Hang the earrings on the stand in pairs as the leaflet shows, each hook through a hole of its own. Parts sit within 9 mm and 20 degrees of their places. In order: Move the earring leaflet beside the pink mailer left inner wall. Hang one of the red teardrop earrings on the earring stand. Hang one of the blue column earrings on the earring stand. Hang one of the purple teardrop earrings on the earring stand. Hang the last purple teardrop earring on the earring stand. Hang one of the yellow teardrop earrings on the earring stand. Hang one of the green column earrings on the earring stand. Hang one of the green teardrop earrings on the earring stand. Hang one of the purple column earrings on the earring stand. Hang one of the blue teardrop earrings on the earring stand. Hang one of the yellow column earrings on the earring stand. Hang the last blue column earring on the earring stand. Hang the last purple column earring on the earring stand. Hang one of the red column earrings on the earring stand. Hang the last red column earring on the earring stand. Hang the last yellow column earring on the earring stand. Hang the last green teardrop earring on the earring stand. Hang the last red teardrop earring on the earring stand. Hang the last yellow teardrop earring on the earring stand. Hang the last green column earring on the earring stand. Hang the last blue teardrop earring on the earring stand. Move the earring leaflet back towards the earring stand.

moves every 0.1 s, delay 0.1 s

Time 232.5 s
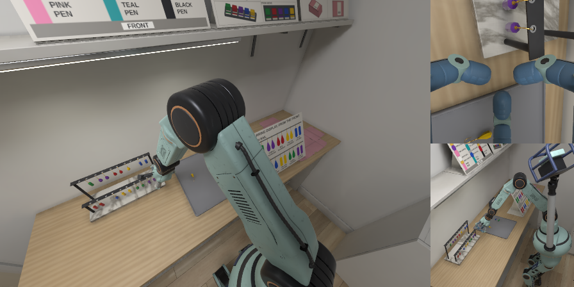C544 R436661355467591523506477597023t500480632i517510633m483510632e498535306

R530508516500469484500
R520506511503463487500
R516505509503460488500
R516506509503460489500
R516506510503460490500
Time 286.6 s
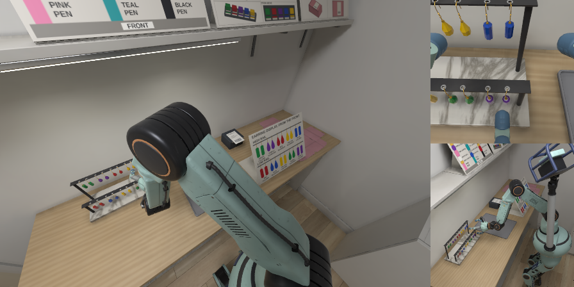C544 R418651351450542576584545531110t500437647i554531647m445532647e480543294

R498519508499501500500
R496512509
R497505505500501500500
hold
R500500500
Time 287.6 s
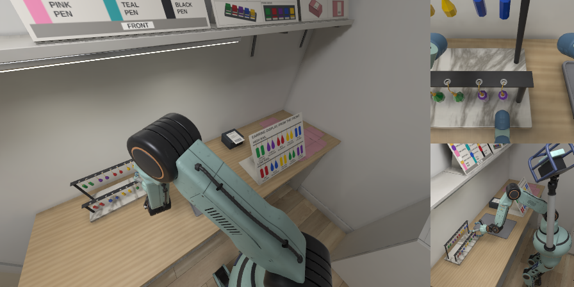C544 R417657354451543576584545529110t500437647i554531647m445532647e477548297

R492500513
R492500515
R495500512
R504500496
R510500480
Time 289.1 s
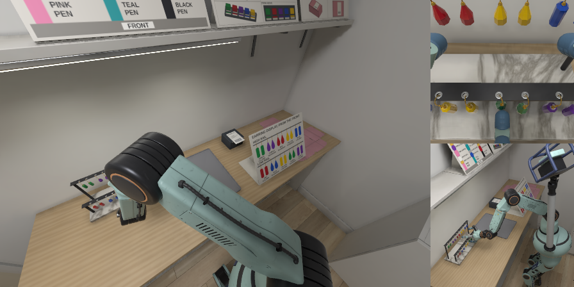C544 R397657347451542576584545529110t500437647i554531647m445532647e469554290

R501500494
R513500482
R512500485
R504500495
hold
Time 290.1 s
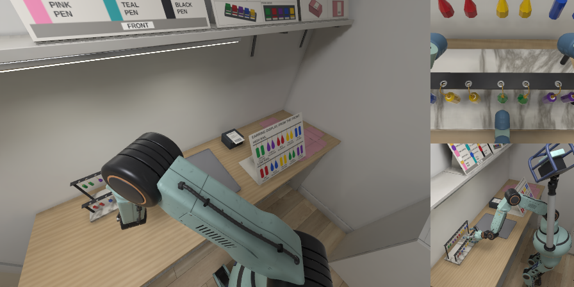C544 R399657343451542576584545529110t500437647i554531647m445532647e469553288

R504486483
R500475475504504501500
R494466471508511503500
R487460468512518506500
R484458468515523507500
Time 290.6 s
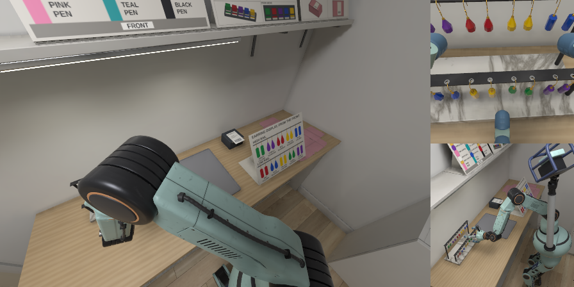C544 R397642330460532586586547523110t500437647i554531647m445532647e468548276

R484460469514524508500
R486465471511521508500
R490473477507513506500
R493481483503505504500
R495486487502501503500
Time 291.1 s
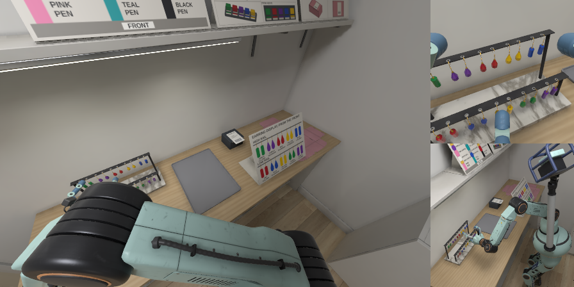C544 R391624317485514598584554505110t500437647i554532647m445532647e463555263

R496490490501499502500
R498495494
hold
R500500501
hold
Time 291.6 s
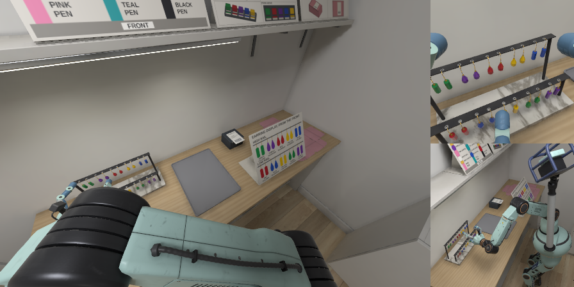C544 R390622314484512598583556507110t500437647i554532647m445532647e463554261

hold
hold
R511499507500502498500t500510500i493496500m506496500
R523498514499504497500t500513500i490494500m509494500
R536497522497507498500i490494500m509494500
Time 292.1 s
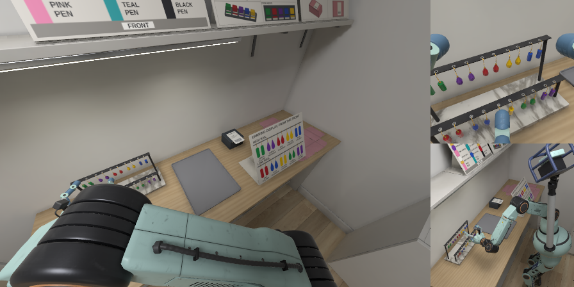C544 R393621316486513598584554505103t500442647i552530647m448530647e464553262

R546496527495511499500i490494500m510495500
R552495531494516502500t500503500i490494497m510495499
R554495532493519504500t500503500i490494494m510495496
R556496533492523507500t500505500i496498498m506497498
R556495533492525509500t500510494i497498497m505497495
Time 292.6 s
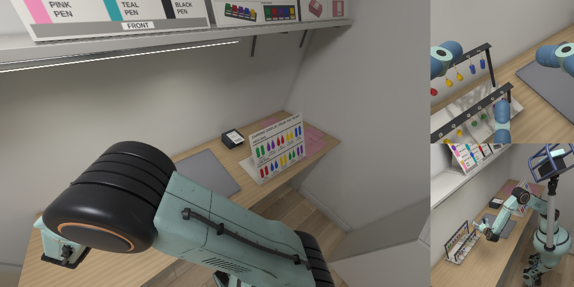C544 R420619332511523597580556477072t500452647i535520643m463522645e472542270

R555494533493528512500t500507499i491495498m509495498
R555494533494530514500t500503498i498499498m502499497
R555495533495532515500t500504499i495497498m504497498
R556494533495534517500t500514496i488493496m513492495
R556494533497536519500t500501500i500500499m500500499
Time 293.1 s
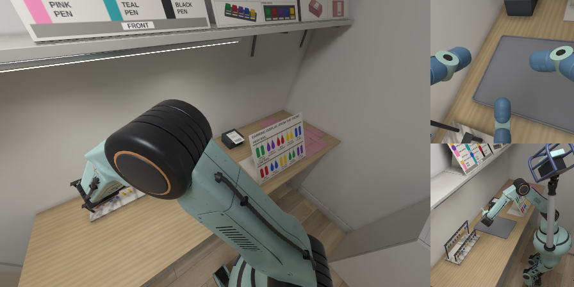C544 R452617349551542575539566436057t500461643i530517641m470518641e483534283

R555494532498536519500t500505498i494497497m506497497
R552494531499536518500t500493499i509505502m491505502
R551494530501536518500t500496498
R551494529502536517500
R552494528503536517500
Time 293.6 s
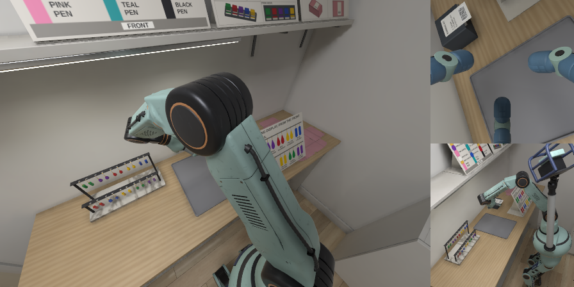C544 R483615366568566531466566433057t500462641i531518641m469518641e498530297

R550494527504535516500m498501500
R550494527505535515500
R551495527506535515500
R552495527506534514500
R553495527506533513500
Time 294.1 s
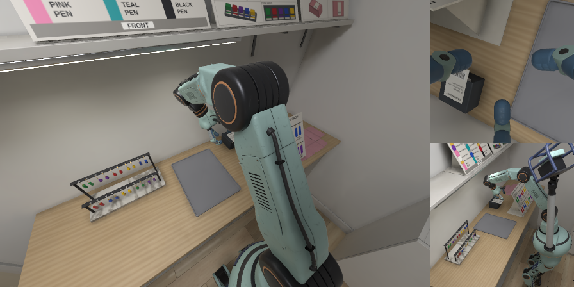C544 R510612380553585495416551481061t500461641i533519641m466519641e514529309

R554495527507533513500
R556495528508533512500
R557495527508531511500
R559496528509530511500
R560496528509529510500
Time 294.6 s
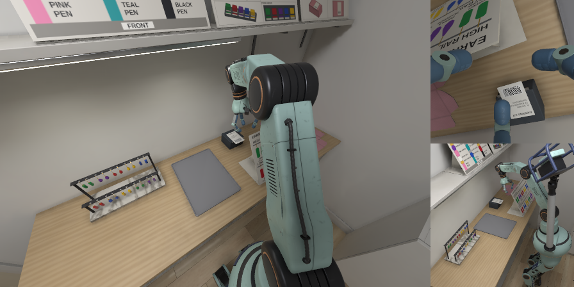C544 R544609396520597484416526548061t500461641i533519641m466519641e535533320

R559497527509526509500
R560498528510524508500
R558499527510521506500
R553501525509517504500
R542503520507512503500
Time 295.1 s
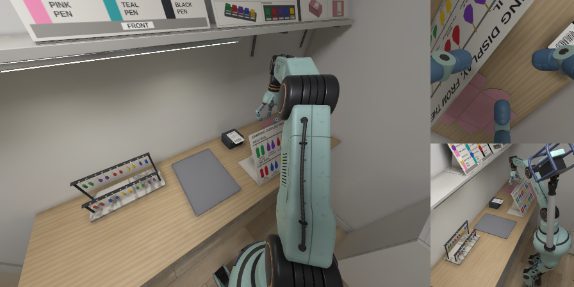C544 R572608410502600494440506580061t500461641i533519641m466519641e551540327

R531505515505508502500
R521507509503505500500
R513508506
R506505503
R501502501
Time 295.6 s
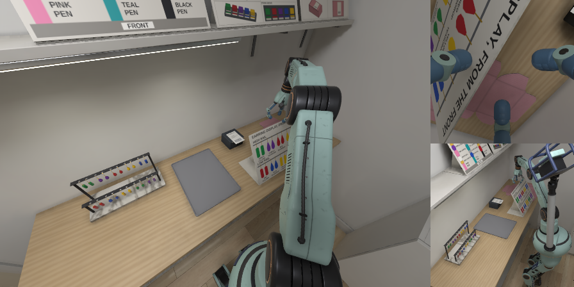C544 R586612416500600500449500586061t500461641i533519641m466519641e560547332

hold
hold
hold
R501511500t500502498i496498494m504498494
R502521500500501500500t500505494
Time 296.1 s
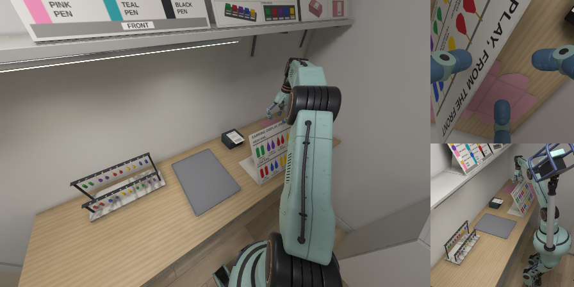C544 R586612416500600500449500586061t500461641i533519641m466519641e560548332

R503523498i497498494m504498494
R503520496i497498496m504498496
R503516495t500501498i496498497m504497497
R503512495t500501499m504497499
R502508496t500502498i497498500m504498500
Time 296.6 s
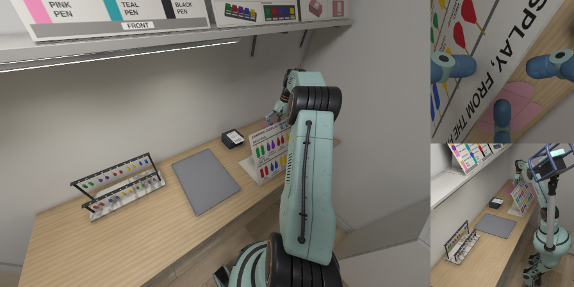C544 R588623414500600500450500586047t500466634i527515633m473515633e561548332

R502505497t500503498i496497500m505498500
R502503497t500504499i496497500m505498500
Rt500504500i495497500m505497500
R501500499t500503500i495498500m504497500
R501501499t500506500i495498500m505497500
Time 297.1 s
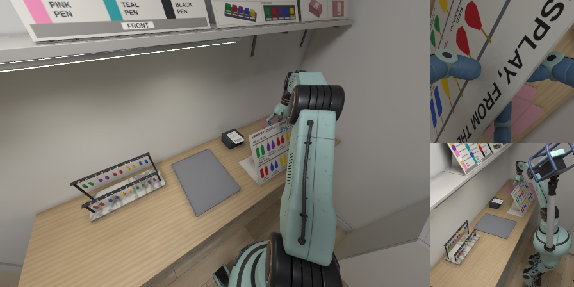C544 R588626413500600500450500586035t500471633i521512633m480512633e561547331

Ri495498500m505497500
R500500499t500505500i496497500m505497500
R500500498t500504500i496497500m505497500
R501500498t500504500i496497500m505497500
Rt500505500i495497500m505497500
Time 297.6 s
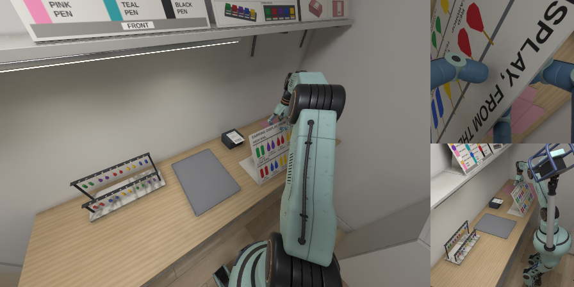C544 R589626412500600500450500586019t500479633i514508633m487508633e561546331

Rt500505500i495498500m505497500
R500500499t500505500i495497500m505497500
Rt500505499i495497499m505497499
R501500499t500505500i495497500m506497499
Rt500500499i495497500
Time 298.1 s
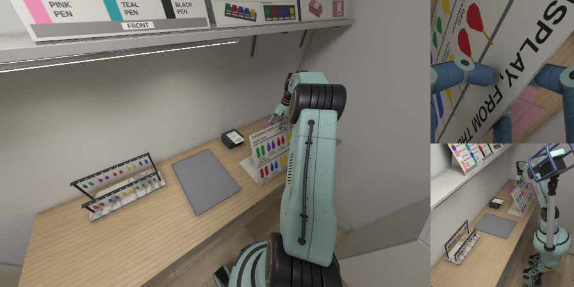C544 R589626412500600500450500586007t500485633i508505633m492505634e561546331

Rt500501499i499499499m502498498
R500500500t500504497i495497495m505496494
R501499499
R503496494t500505498i495497496m506496496
R506493488m506496496
R509491485
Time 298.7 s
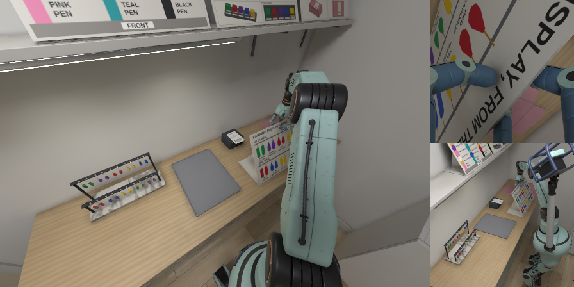C544 R590625410500600500450500586005t500486632i507505633m494504633e561545330

R510491483
R510491483
R509492484
R505495490t500504497i494497496m506496495
Rt500505497i494496495m507496495
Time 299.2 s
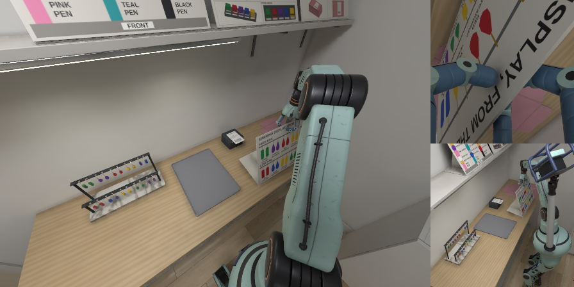C544 R595621402500600500450500586003t500486633i507504633m494504633e562538323

Ri493496495m507495494
Rt500506496i492496494m508495493
R501499499i492495494m509495493
R505497493t500507496i491495493m509494492
R509495486m510494492
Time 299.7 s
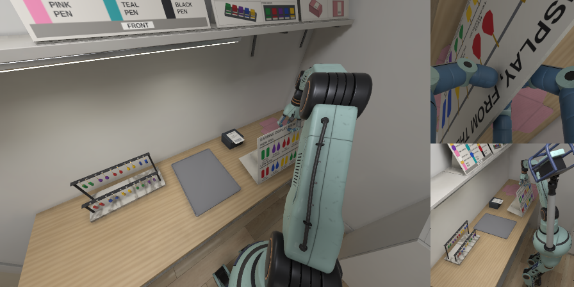C544 R595620400500600500450500586002t500487632i506503632m495503633e562536322

R510494482t500508495i490494492m511494491
R509494483t500508495i489494492m512493491
R506496490t500509494i488494491m512493490
R502498497t500510494m513493490
R500499500t500510493i487493489m514493488
